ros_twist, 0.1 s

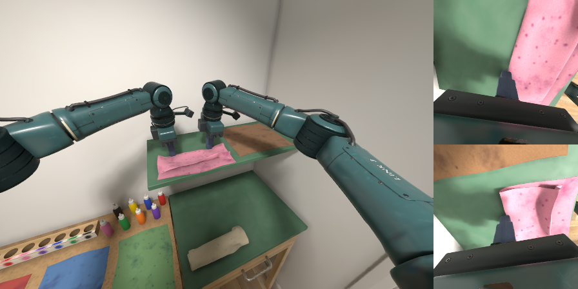R 600 -90 1175, 14 9 -99, -97 -18 -15, 0. L 580 48 1175, 15 -3 -99, -98 -16 -14, 0. Base. Head -12 30. Camera 117 -19 1462, 85 -18 -50, -21 -98 0

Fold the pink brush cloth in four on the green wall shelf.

right_twist: {linear: {x: -0.061, y: -0.010, z: -0.005}, angular: {x: 0.00, y: 0.00, z: 0.00}}
right_gripper: {position: 0.000}
left_twist: {linear: {x: -0.067, y: -0.010, z: 0.000}, angular: {x: 0.00, y: 0.00, z: 0.00}}
left_gripper: {position: 0.000}
cmd_vel: {linear: {x: 0.000, y: 0.000}, angular: {z: 0.00}}
head: {pan: 0.00, tilt: 0.00}
